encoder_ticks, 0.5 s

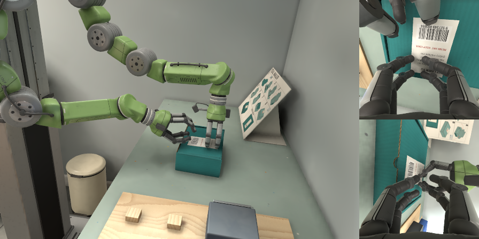R joints -42 -32 44 75 -36 -38 61, 509 57 934, 87 26 -42, 40 12 91, 19, tips 18 -5 146, 18 29 146, -18 29 147, -18 -7 146. L joints -9 25 27 43 49 -114 -43, 604 63 908, 0 -19 -98, 2 98 -19, 14, tips 18 12 143, 18 -18 146, -18 -18 146, -18 11 143. Torso joints 806. Base. Camera 573 -813 1381, -10 91 -41, 99 14 7
1573,1687,2544,2904,1643,1617,2745,19,18,-5,146,18,29,146,-18,29,147,-18,-7,146,1941,2331,2352,2541,2600,751,1555,14,18,12,143,18,-18,146,-18,-18,146,-18,11,143,806,0,0,2048

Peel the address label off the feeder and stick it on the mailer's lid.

1737,1679,2569,2915,1689,1598,2703,18,18,-5,146,18,30,146,-18,29,147,-18,-7,146,1942,2306,2370,2554,2614,735,1566,22,18,19,147,18,-19,146,-18,-19,146,-18,19,146,805,0,0,2048
